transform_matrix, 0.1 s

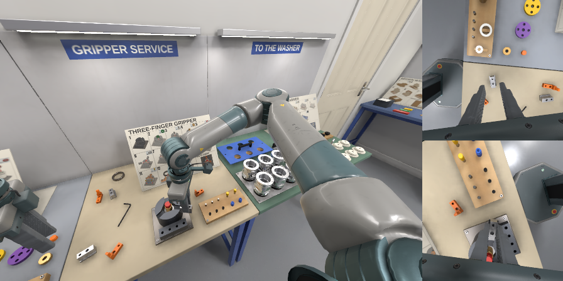R 445 -74 85, 0 -1 -100, -87 49 0, 16. L 460 295 161, 0 0 -100, 97 25 0, 34. Base. Camera 136 -35 588, 75 -34 -57, -41 -91 0
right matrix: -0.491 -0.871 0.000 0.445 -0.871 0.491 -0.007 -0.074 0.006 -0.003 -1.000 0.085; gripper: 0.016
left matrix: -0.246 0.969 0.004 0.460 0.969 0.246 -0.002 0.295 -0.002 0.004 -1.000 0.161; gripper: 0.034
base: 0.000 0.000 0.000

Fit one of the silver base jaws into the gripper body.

right matrix: -0.491 -0.871 0.001 0.446 -0.871 0.491 -0.004 -0.073 0.003 -0.003 -1.000 0.082; gripper: 0.000
left matrix: -0.246 0.969 0.004 0.460 0.969 0.246 -0.002 0.295 -0.003 0.004 -1.000 0.160
